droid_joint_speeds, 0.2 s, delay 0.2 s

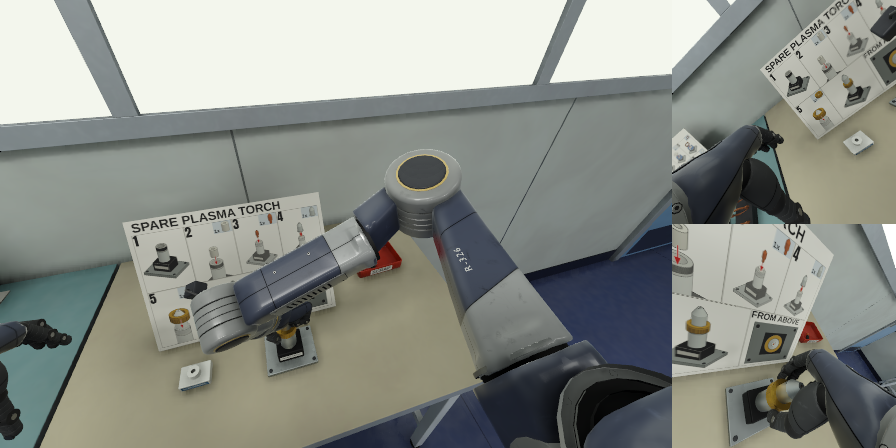R joints -2 100 -110 96 74 -97 140, 430 -4 105, 0 0 -100, 74 -67 0, 41, tips 16 19 125, 24 75 126, 7 75 125, -10 42 56, -22 41 51. L joints 84 61 -53 126 66 -101 20, 378 334 212, 0 0 -100, -100 0 0, 96, tips 15 12 123, 21 -106 124, 4 -106 125, -13 -107 122, -28 -104 102. Torso joints 542. Base. Camera 116 -21 614, 75 -21 -63, -27 -96 0

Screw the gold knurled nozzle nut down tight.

[0.71, 0.13, -0.10, 0.50, -0.64, 1.30, -1.52, 0.52, 0.000, 0.000, 0.000, 0.000, 0.008, 0.000, 0.000, 0.009, 0.000, 0.002, -0.008, 0.028, 0.002, -0.006, 0.021, 0.02, -0.04, -0.03, 0.00, -0.03, 0.02, -0.03, 0.00, 0.000, 0.000, 0.000, 0.000, 0.000, 0.000, 0.000, 0.000, 0.000, 0.000, 0.000, 0.000, 0.000, 0.000, 0.000, 0.009, 0.000, 0.000, 0.00]
